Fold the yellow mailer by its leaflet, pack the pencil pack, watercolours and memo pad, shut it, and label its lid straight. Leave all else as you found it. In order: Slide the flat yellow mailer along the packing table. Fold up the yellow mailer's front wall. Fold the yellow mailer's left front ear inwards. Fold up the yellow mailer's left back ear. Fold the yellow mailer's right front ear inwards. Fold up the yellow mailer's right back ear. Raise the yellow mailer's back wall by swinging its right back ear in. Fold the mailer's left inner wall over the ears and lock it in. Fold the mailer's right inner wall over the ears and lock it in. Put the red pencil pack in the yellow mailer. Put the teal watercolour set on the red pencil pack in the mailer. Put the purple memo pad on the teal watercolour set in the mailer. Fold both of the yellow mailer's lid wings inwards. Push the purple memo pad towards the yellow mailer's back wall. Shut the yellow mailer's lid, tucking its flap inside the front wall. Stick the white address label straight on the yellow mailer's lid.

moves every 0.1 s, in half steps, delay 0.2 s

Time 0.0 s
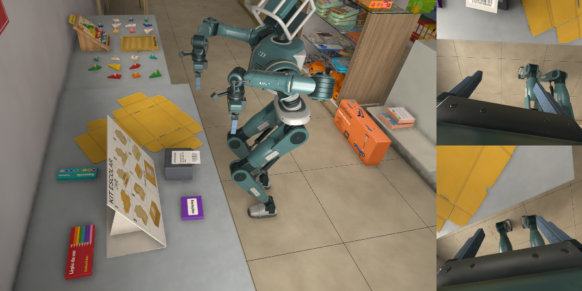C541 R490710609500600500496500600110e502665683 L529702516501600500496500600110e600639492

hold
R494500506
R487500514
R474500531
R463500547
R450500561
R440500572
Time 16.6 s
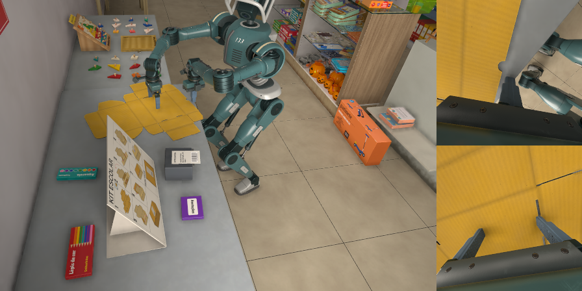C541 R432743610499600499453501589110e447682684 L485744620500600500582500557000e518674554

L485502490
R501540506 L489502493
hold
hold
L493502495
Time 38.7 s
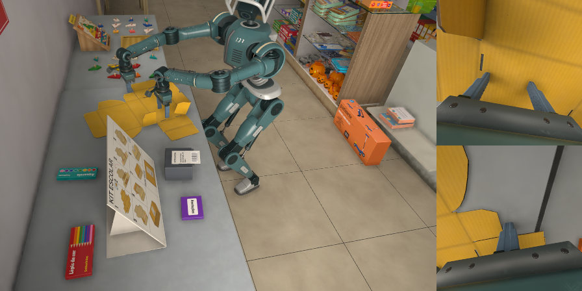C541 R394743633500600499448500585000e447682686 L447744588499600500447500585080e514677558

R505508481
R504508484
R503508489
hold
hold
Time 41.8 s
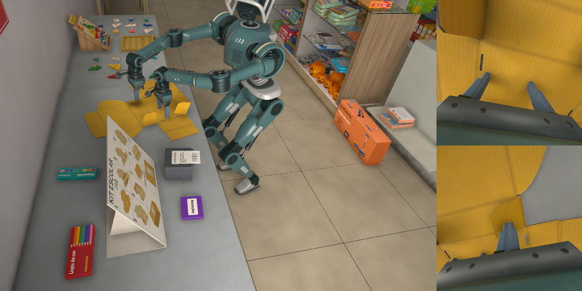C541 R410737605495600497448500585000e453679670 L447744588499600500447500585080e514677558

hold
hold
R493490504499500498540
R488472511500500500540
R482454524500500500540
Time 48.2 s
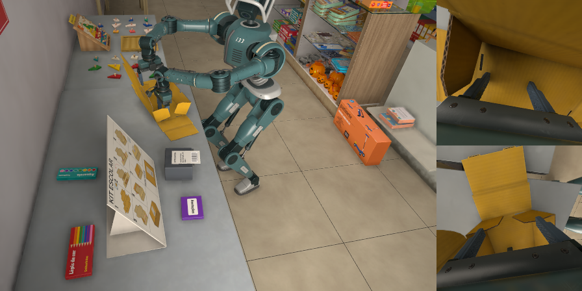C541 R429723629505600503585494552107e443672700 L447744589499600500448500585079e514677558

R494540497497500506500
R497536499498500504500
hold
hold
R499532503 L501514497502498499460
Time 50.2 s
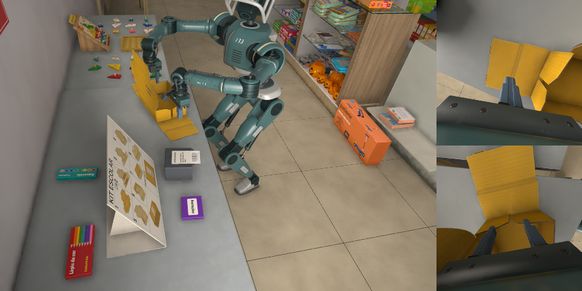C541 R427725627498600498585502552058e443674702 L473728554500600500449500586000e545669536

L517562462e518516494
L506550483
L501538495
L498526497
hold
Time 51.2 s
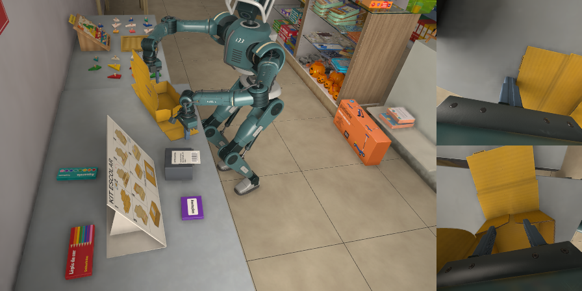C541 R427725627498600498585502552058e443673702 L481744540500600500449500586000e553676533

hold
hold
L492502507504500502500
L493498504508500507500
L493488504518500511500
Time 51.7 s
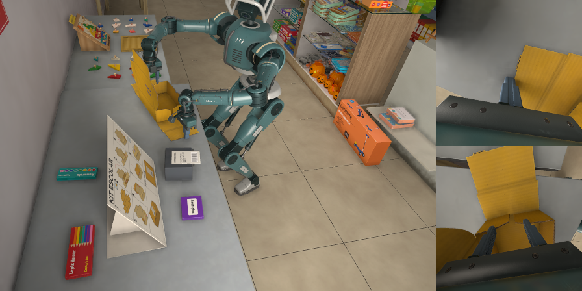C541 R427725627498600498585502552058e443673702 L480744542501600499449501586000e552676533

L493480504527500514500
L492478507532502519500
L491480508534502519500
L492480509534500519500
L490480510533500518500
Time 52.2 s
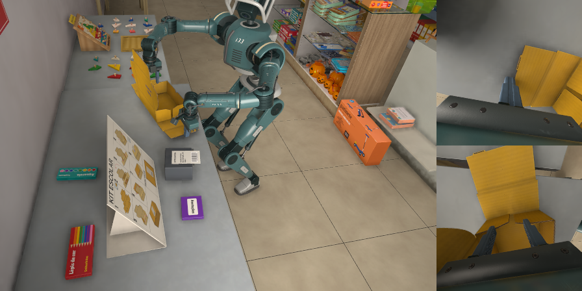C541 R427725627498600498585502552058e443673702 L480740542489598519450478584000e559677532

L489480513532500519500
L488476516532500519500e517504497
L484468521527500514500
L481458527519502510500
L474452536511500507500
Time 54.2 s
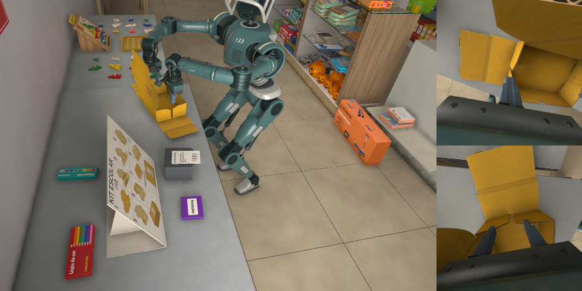C541 R427725627498600498585502552058e443674702 L462717573495599508449490585000e534663542

L497492499
L500482496
L506482483499500498500
L516494463
L527516443496500498500
L539536427494500497500
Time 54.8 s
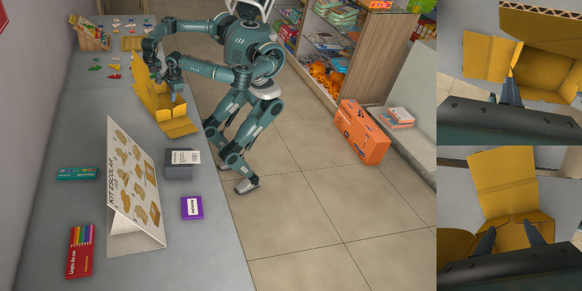C541 R427725627498600498585502552058e443674702 L462714572495600508449490585000e535661542

L542544420494500494500
L541544419494500494500e545514478
L542544420493500495500e551510480
L541542423494500497500e546510483
L532534440495500496500
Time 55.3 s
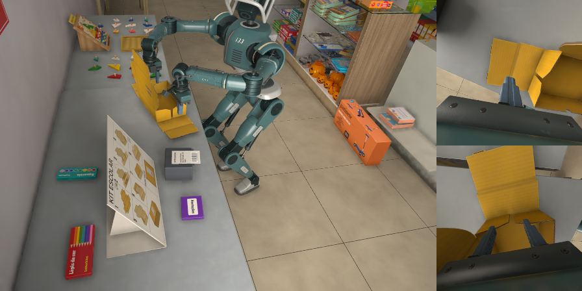C541 R427725627498600498585502552058e443674702 L473721554498600504449495586000e547665536

L521524456
L508514477
L500508493
hold
L497502499
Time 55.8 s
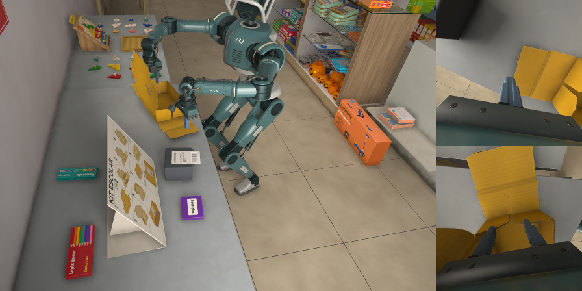C541 R427725627498600498585502552058e443674702 L481728540500600501449499586000e555667533

L497504499
L496520498
L495540499
L495556499499502498500
L495562499
L495554499500502500500
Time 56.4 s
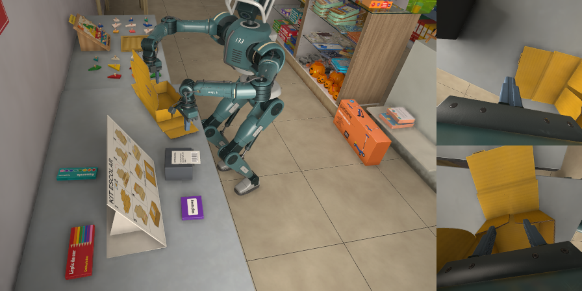C541 R427725627498600498585502552058e443674702 L481732540500600500449500586000e555669533

L497542499
L497528499
L496518498
L497512499
L497508499
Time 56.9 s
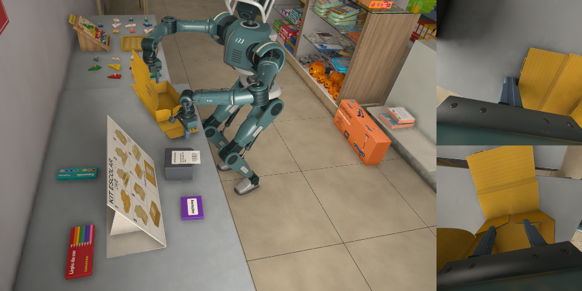C541 R427725627498600498585502552058e443674702 L481744540500600500450500587000e553674533

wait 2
L494506506
L491504512
L488504516
L490504510
L494504506
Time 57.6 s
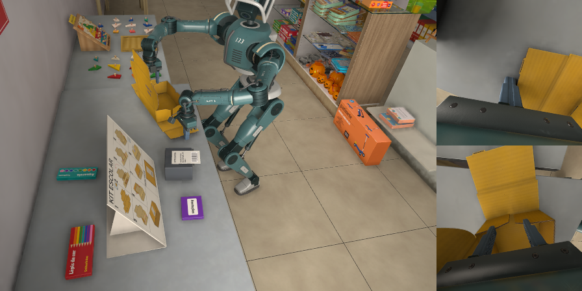C541 R427725627498600498585502552058e443674702 L480744541500600500450500587000e552674533

hold
hold
L495498503506500503500
L495492503510500506500
L495486503519500510500e521494492
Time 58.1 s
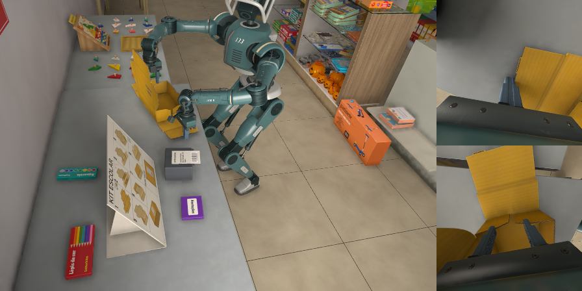C541 R427725627498600498585502552058e443674702 L480744541500600500450500587000e552674533

L496482505527500514500
L495480503531500517500
L495482503533500518500
L495484503533500518500
L494484506531500517500
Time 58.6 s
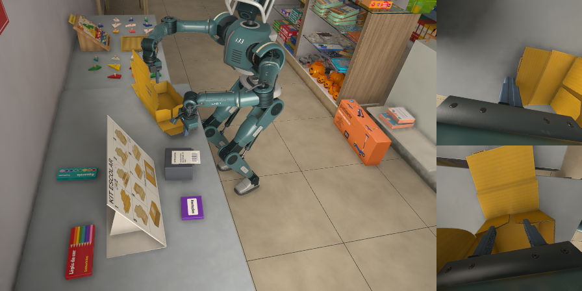C541 R427725627498600498585502552058e443674702 L479739543488597521451475584000e558674532

L493480508531500517500
L492476509530500515500
L488468516523500512500
L484460523514500508500
L477452532507500505500
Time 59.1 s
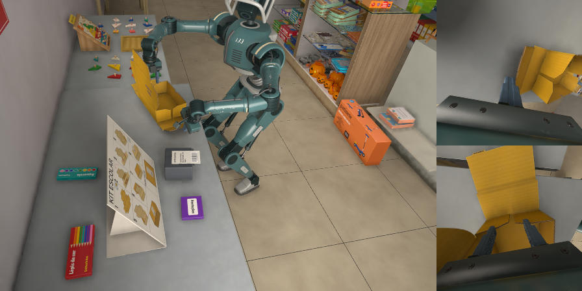C541 R427725627498600498585502552058e443674702 L478733545473584547458446573000e565678531

L474448538e487480501
L471452545503500501500e480480502
L468460549e476480502
L466472552495500496500e466482506
L465482555485500490500
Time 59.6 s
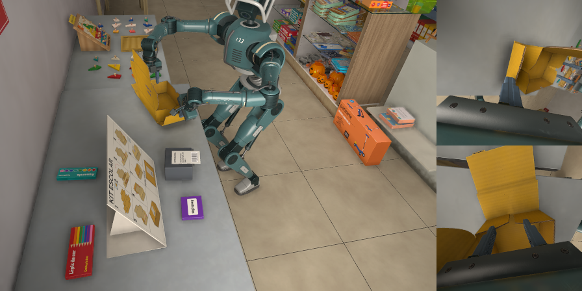C541 R427725627498600498585502552058e443673702 L472720555470580551460441570000e564675531

L465494555472500484500
L469504550465500479500
L472506544458500476500
L476506535458500476500
L482506524465500479500
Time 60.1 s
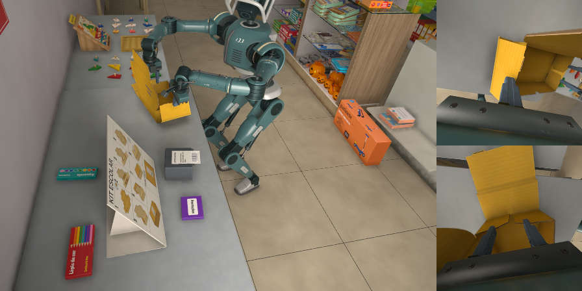C541 R427725627498600498585502552058e443674702 L464716568481593532453463580000e549668534

L487506514475500485500e454472532
hold
L497504502496500498500
L497504499
hold
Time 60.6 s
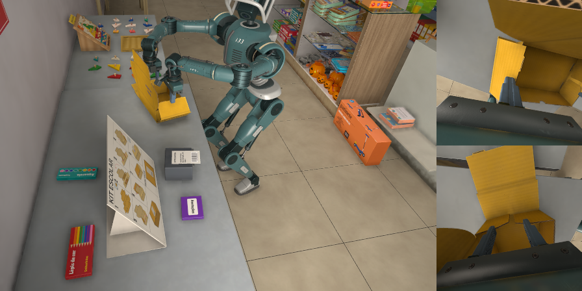C541 R427725627498600498585502552058e443674702 L461716573494599509450489586000e534660542

hold
L496504500499500498540
L495504503495500496540
L493504504492500493540
L493506504486500492540
L494506506486500492540
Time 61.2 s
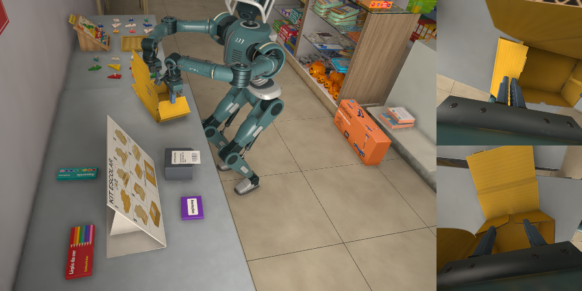C541 R427725627498600498585502552058e443674702 L461717573496600507450492586010e533660543

L492506507485500490540
L494506506485500490540
L494506506485500490534
L494506506486500492500
L492506507486500492500
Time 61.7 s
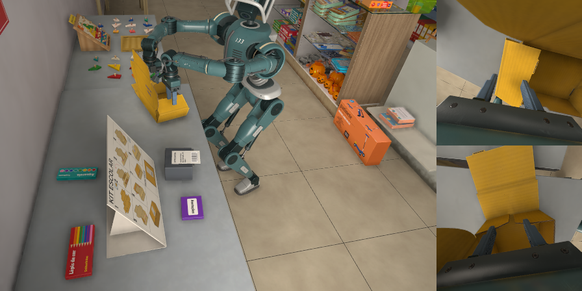C541 R427725627498600498585502552058e443674702 L460717575503600494450507586055e526657549

L491510508489500493500
L490518510493500495500
L490526510
L490532510
L492532507505500501500
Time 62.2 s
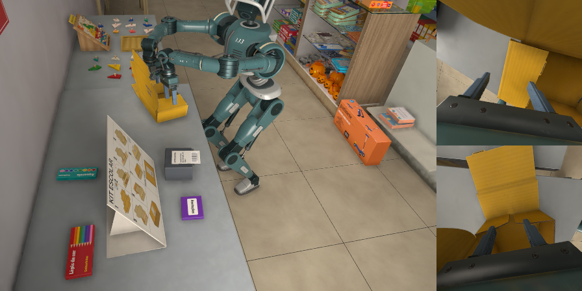C541 R427725627498600498585502552058e443674702 L459719577510598483450520585080e520657554

L494530501512500505500
L496524498519500510500e525512472
L498522497527500514500
L498522497531500517500
L497522495530500515500
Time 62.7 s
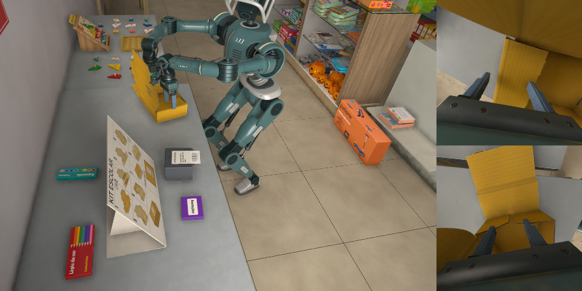C541 R427725627498600498585502552058e443674702 L458725579506599490450511586080e521661552

L497518495523500512500
L499514494517500509500
hold
hold
L498508497
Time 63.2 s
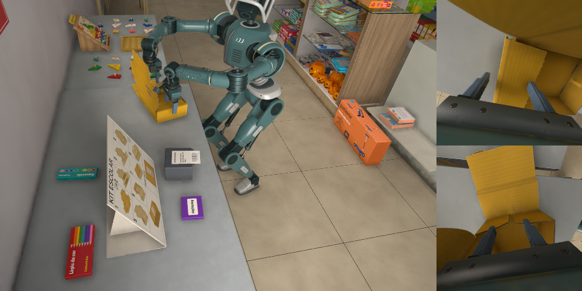C541 R427725627498600498585502552058e443674702 L458728579491599515451483585081e531667543

hold
L498508497499500498460
L498508497499500498460
L498508497499500498460
L500510496498500497463
hold
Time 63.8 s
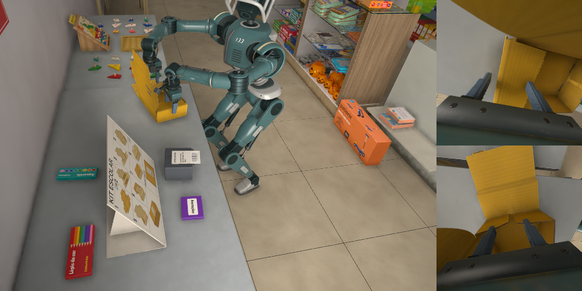C541 R427725627498600498585502552058e443674702 L458728579490598516451481585069e532667543

hold
hold
L496508500
hold
L495508503
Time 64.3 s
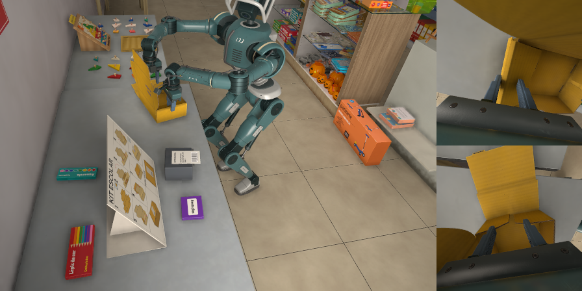C541 R427725627498600498585502552058e443674702 L458728578491598515450482585034e532667543

L495506503
L495504503
L495502503
L493502504497500499500
L495504503496500498500
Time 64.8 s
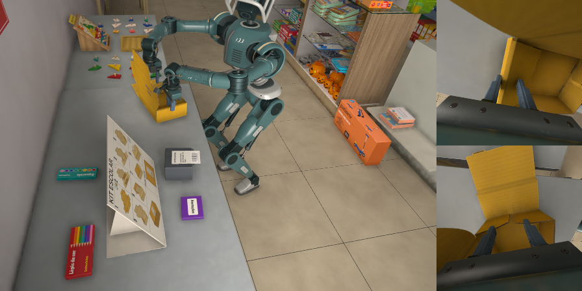C541 R427725627498600498585502552058e443674702 L458728579491598515450483585033e532667543

L496508500489500493500
L496514498482500489500
L497516499480500489500
L498516497485500490500
L498512497492500493500
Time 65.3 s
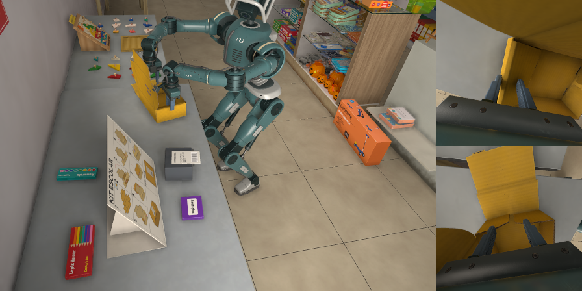C541 R427725627498600498585502552058e443674702 L458729579496600507450492586032e528666546

hold
hold
L498512497
L500522496e502500499
L500532496
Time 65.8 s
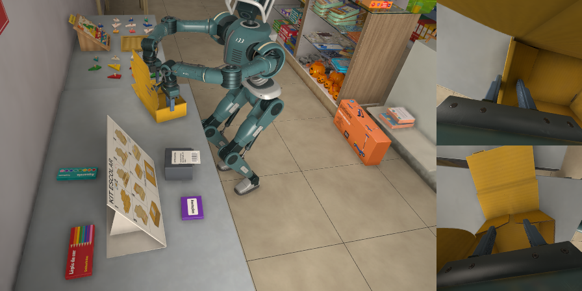C541 R427725627498600498585502552058e443674702 L458730579500600500450500586032e525665548

L500538493
L500536493
L499528494
L500518496
hold
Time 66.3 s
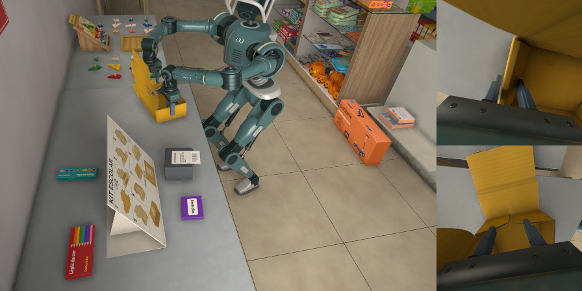C541 R427725627498600498585502552058e443674702 L458736579500600500450500586033e525667548

hold
hold
L498504497500500500468
L498506497
L500506493499500498500
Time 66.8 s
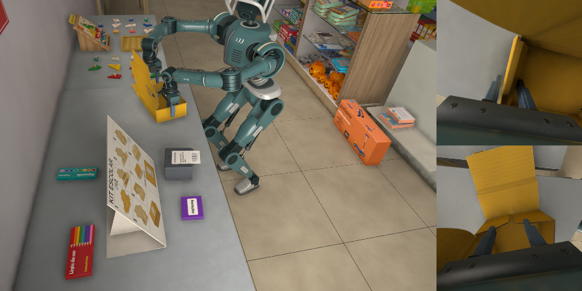C541 R427725627498600498585502552058e443674702 L459738578500600500450500586033e525668548

L501508490
hold
L498512497
L496512500
hold
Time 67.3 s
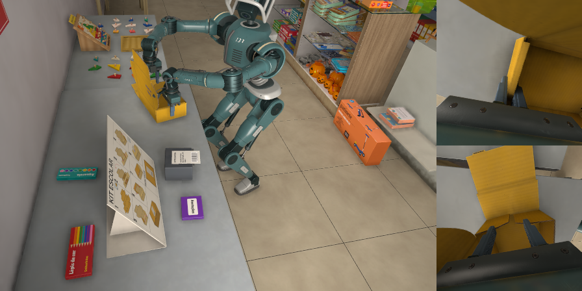C541 R427725627498600498585502552058e443674702 L459738577499600501450499586009e526668547

hold
L496514500500500500508
L497516499
L496520498
L496526498
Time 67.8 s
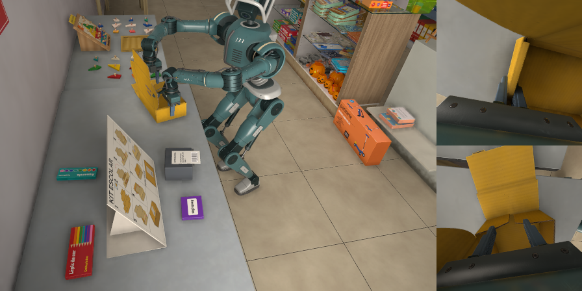C541 R427725627498600498585502552058e443674702 L459738577500600500450500586009e526668547

L496532498
L499534498502500499508
L499534498
L499532498
L499530498
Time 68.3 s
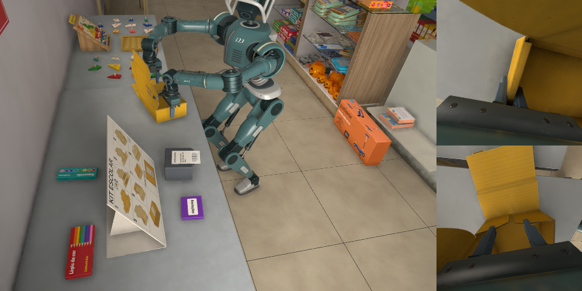C541 R427725627498600498585502552058e443674702 L459740577499600500450499587010e526669547

L499526498
hold
hold
hold
L499512498501500497514
